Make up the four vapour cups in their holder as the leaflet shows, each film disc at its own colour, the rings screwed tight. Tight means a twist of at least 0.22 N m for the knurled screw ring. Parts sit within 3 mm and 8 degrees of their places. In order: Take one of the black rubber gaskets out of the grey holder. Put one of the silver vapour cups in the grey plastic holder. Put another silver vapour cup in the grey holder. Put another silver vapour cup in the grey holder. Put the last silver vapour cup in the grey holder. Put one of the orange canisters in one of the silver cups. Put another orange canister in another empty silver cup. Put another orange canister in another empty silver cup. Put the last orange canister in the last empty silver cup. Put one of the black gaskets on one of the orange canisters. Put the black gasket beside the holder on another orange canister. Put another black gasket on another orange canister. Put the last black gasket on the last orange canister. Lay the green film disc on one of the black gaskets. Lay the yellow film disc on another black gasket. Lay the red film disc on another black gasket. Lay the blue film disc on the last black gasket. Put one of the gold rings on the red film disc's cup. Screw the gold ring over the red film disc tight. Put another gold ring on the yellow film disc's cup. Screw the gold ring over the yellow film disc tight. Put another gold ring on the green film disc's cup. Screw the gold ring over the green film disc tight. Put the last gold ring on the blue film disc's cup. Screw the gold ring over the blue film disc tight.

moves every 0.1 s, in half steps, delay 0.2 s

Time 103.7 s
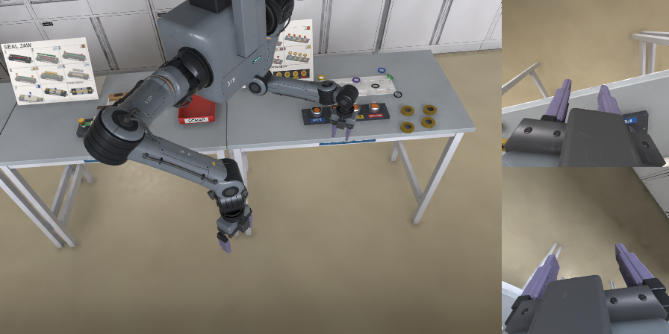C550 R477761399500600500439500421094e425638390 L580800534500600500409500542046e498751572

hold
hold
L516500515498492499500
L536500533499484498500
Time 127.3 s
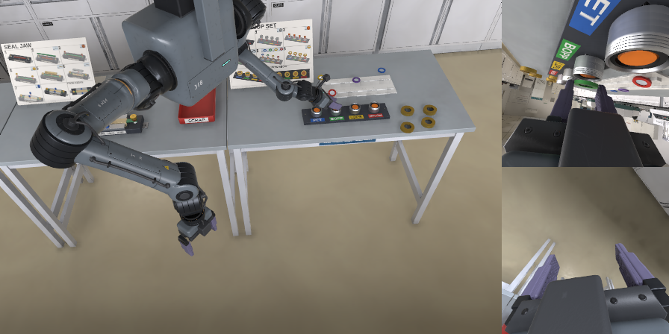C550 R450761397500600500438500421094e399638390 L585802587574562525466503594037e473736612

L500500500
hold
L500500500500500500514
L500500500500500500513
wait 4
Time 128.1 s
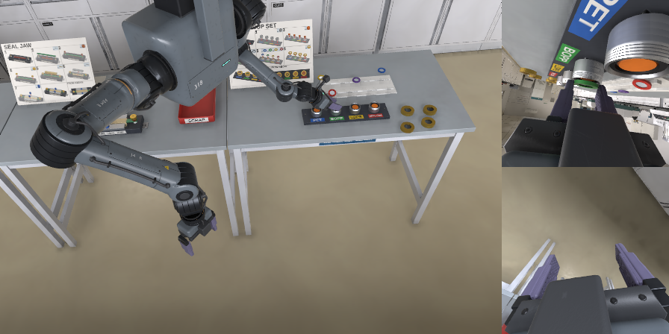C550 R450761397500600500438500421094e399638390 L585803587574562525466503594037e473736612

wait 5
L501500498
hold
hold
hold
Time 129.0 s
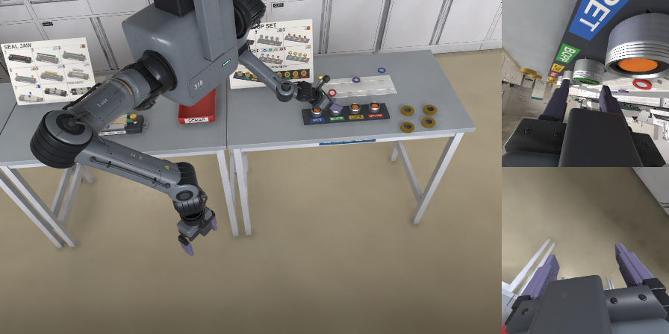C550 R450761397500600500438500421094e399638390 L585803587574562525466503594050e473736612

L499494512480482499500
L499490527459464499500
L496494546443448497500
L496498561433436496500e451510460
L494502569431428496500e458520441
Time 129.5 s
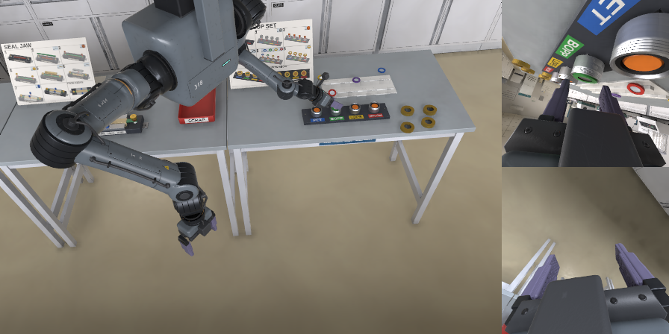C550 R450761397500600500438500421094e399638390 L585802589572565525454518587050e470736611

L494502569433424496500e474528429
L496502569435422497500e493534419
L496502569436420497500e515540413
L494502569441418496500e537542410
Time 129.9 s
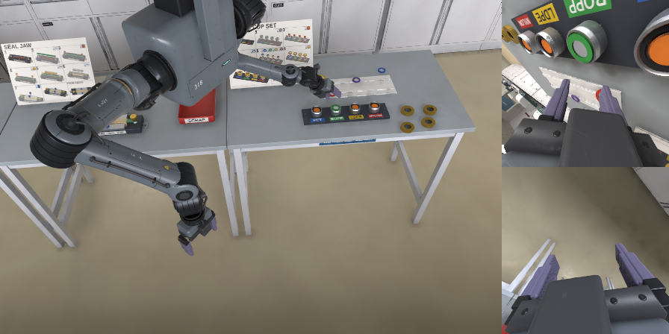C550 R450761397500600500438500421094e399638390 L584802604561575524422553534050e462740599

L494504569445416497500e560540410
L494504569449414498500e578534418
L494502569452410500500e592526430
L493502571456408501500
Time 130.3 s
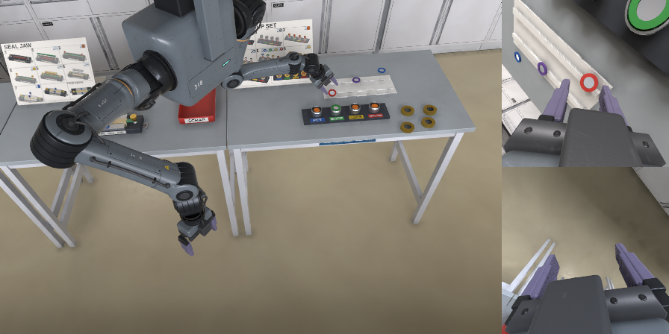C550 R450761397500600500438500421094e399638390 L582802619549584522427554458050e470749579

L495502571459408499500
L497502574463406500500
L495502573466404501500
L495504573473402501500
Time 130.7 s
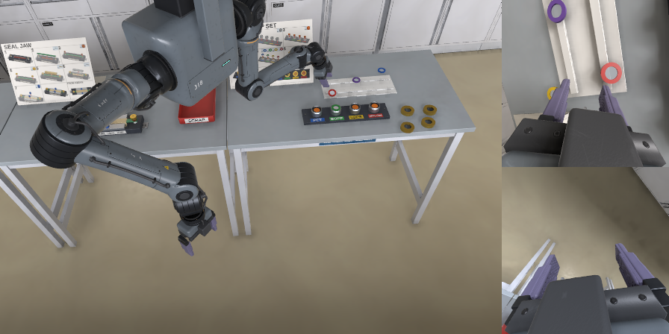C550 R450761397500600500438500421094e399638390 L580804634535591520476529408050e491753567

L495506571477402502500
L495512565479402502500
L495516557481404503500
L494518538487418503500
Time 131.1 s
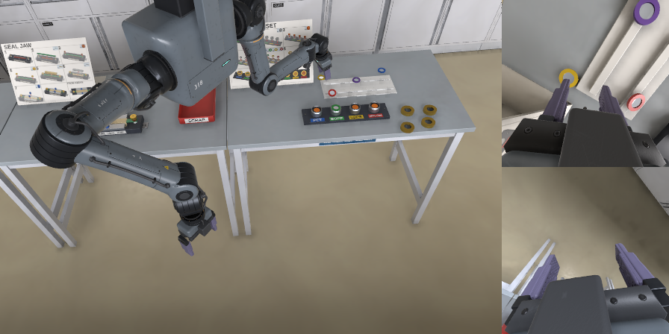C550 R450761397500600500438500421094e398638390 L579805649521596518546507412050e504751574

L496518522493436502500
L496512507497464503500
L499504502
hold
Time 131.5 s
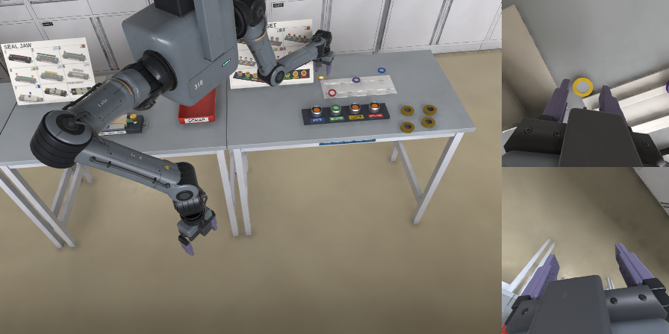C550 R450761397500600500438500421094e398638390 L578809658509598516589500455050e512748583

hold
L500500500500500500494
hold
hold
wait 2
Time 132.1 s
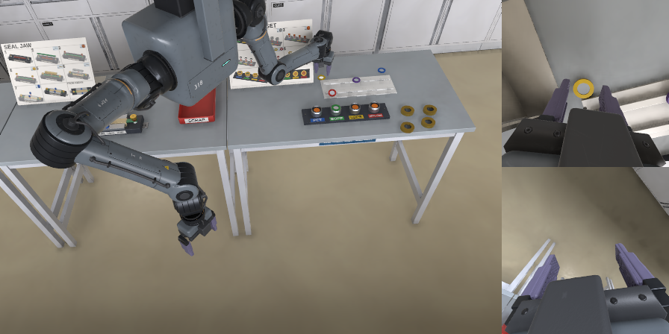C550 R450761397500600500438500421094e399638390 L577810658507598516592500460050e512748584

hold
L500502500
L500512500500504500500
L498524499501506498500
L498526499501506498500
